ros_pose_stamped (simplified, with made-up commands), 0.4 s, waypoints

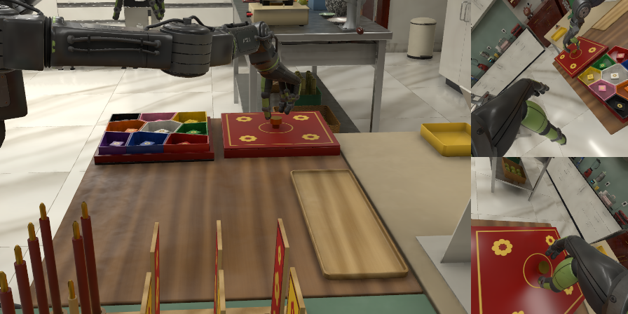R 695 -96 70, 0 0 -100, 96 27 0, 47, tips 15 15 125, 24 77 126, 6 78 126, -10 40 66, -21 39 60. L 500 276 275, 1 0 -100, -82 57 0, 96, tips 15 12 123, 21 -106 124, 4 -106 125, -13 -107 122, -28 -104 102. Base. Camera -118 -1213 495, 49 79 -37, 85 -53 -1
right_pose: {position: {x: 0.6948, y: -0.0959, z: 0.0697}, orientation: {x: -0.604, y: -0.797, z: 0.000, w: 0.003}}
right_gripper: {position: 0.0474}
right_thumb: {thumb_x: 0.0151, thumb_y: 0.0152, thumb_z: 0.1248}
right_index: {index_x: 0.0238, index_y: 0.0773, index_z: 0.1256}
right_middle: {middle_x: 0.0060, middle_y: 0.0779, middle_z: 0.1256}
right_ring: {ring_x: -0.0102, ring_y: 0.0404, ring_z: 0.0656}
right_little: {little_x: -0.0210, little_y: 0.0388, little_z: 0.0597}
left_pose: {position: {x: 0.4996, y: 0.2757, z: 0.2748}, orientation: {x: -0.466, y: 0.885, z: -0.001, w: 0.003}}
left_gripper: {position: 0.0960}
left_thumb: {thumb_x: 0.0151, thumb_y: 0.0120, thumb_z: 0.1231}
left_index: {index_x: 0.0211, index_y: -0.1057, index_z: 0.1242}
left_middle: {middle_x: 0.0040, middle_y: -0.1062, middle_z: 0.1253}
left_ring: {ring_x: -0.0125, ring_y: -0.1069, ring_z: 0.1215}
left_little: {little_x: -0.0281, little_y: -0.1044, little_z: 0.1022}
base: {forward: 0.0000, left: 0.0000, turn_left: 0.000}

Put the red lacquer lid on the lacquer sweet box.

right_pose: {position: {x: 0.6951, y: -0.0964, z: 0.0413}, orientation: {x: -0.604, y: -0.797, z: -0.003, w: 0.003}}
right_gripper: {position: 0.0360}
right_thumb: {thumb_x: 0.0152, thumb_y: 0.0203, thumb_z: 0.1248}
right_index: {index_x: 0.0238, index_y: 0.0703, index_z: 0.1257}
right_middle: {middle_x: 0.0060, middle_y: 0.0729, middle_z: 0.1256}
right_ring: {ring_x: -0.0103, ring_y: 0.0404, ring_z: 0.0656}
right_little: {little_x: -0.0213, little_y: 0.0389, little_z: 0.0598}
left_pose: {position: {x: 0.4998, y: 0.2755, z: 0.2748}, orientation: {x: -0.466, y: 0.885, z: 0.000, w: 0.003}}
base: {forward: -0.0001, left: 0.0002, turn_left: 0.000}
